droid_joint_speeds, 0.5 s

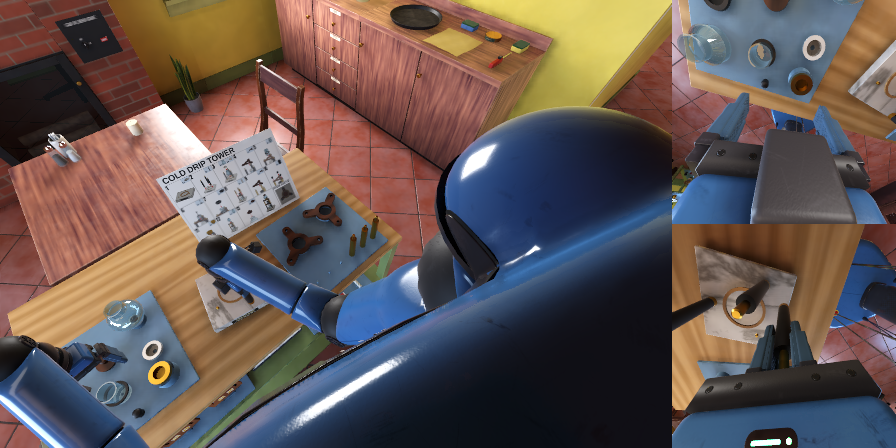R joints -24 15 86 0 -100 -83, 490 -36 172, 0 0 -100, -96 -29 0, 21. L joints 14 12 99 0 -111 -4, 490 317 222, 0 0 -100, 17 -99 0, 94. Torso joints 831. Base. Head -40 56. Camera 85 -46 964, 42 -35 -83, -64 -77 0

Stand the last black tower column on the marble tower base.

[-0.19, 0.55, -0.87, 0.00, 0.31, -0.25, 1.00, 0.00, 0.00, 0.01, 0.00, 0.00, 0.00, 0.00, 0.000, 0.000, 0.000, 0.000, 0.00, 0.00]
